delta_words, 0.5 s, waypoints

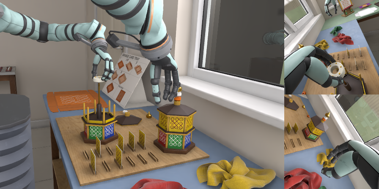R 52 145 553, 0 100 0, 64 0 77, 23, tips 13 21 105, 18 57 105, 3 57 105. L -149 169 905, -20 94 -28, -81 0 59, 38, tips 12 -12 104, 18 -62 105, 4 -63 105. Base. Camera 415, 1 25 97, 100 -3 0

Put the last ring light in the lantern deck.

R right 0 open 1t500500499i500501500m500501500 L left 2 down 58 tipaway 0 close 15t500488499i500508498m500503499 B500500500
